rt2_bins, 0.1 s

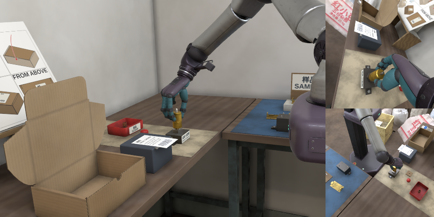R 558 -282 88, 0 0 -100, 55 84 0, 24, tips 13 25 124, 25 63 125, 6 63 124, -10 40 58, -21 40 53. Base. Camera 93 828 431, 41 -88 -25, -91 -41 -6

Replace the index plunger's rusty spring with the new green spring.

0 128 128 128 128 128 87 232 128 128 128 128 128 128 128 128 128 128 129 127 128 128 128 128 128 128
